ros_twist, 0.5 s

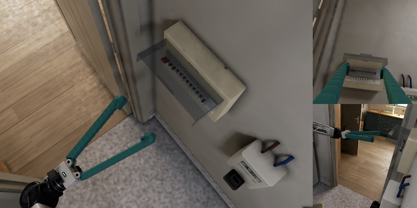R 797 -21 1345, 69 -69 21, -71 -71 0, 136. Camera 555 -128 2183, 34 5 -94, 12 -99 -1

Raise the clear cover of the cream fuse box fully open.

twist: {linear: {x: 0.000, y: 0.001, z: 0.000}, angular: {x: 0.00, y: 0.00, z: 0.00}}
gripper: {position: 0.190}
